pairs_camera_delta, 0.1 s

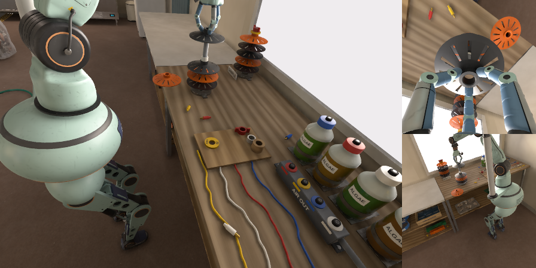R 30 -444 829, -10 73 67, -27 -67 69, 32, tips 0 -24 146, 21 12 146, -21 12 146. Base. Camera 1324, 10 -73 -67

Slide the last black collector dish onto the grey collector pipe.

position x=+1 y=+3 z=+2 rotation rx=+0.1 ry=+0.0 rz=+0.0 grip=-15 thumb thumb_x=+0 thumb_y=+10 thumb_z=-4 index index_x=-15 index_y=-6 index_z=-7 middle middle_x=+14 middle_y=-9 middle_z=-7 | base forward=+0 left=+0 turn_left=+0.0
